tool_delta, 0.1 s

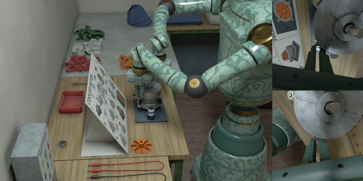R 104 831 1399, 1 100 0, -98 1 20, 9. L 11 830 1284, -1 100 0, 98 1 -20, 9. Base. Camera 946, 0 53 85, 100 1 0

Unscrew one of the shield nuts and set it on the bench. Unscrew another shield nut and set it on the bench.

R501500500500500504497 L500500500500500505497 B500500500
